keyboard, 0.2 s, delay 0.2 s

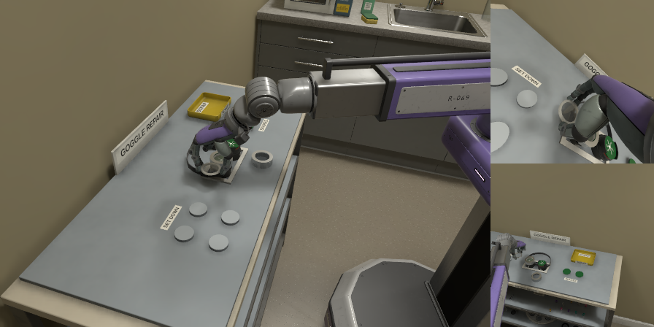R -58 543 702, 0 100 0, -96 0 29, 44, tips 15 16 122, 24 74 123, 6 75 123, -8 29 70, -17 31 61. Base. Camera 1467, 3 60 80, 100 -5 0

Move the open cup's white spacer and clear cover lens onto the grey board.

> a6 f14 s22 x15
